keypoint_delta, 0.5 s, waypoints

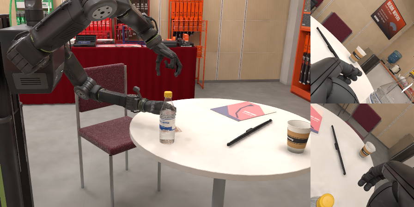R 50 254 1172, -1 100 0, 100 1 -4, 53, tips 13 6 105, 20 71 105, 5 72 105, -8 34 56, -18 32 51. L 39 434 1260, 25 0 -97, -97 0 -25, 81, tips 13 10 103, 18 -89 104, 3 -90 105, -11 -90 102, -24 -88 86. Camera 552, 0 31 95, 100 -1 0

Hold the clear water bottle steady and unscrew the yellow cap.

R504526519515500503487500501t500505500i500496500m500495500r500501500l501500500 L516507441500502500500502501t500498501i500502501m500503500r500503500l500502501
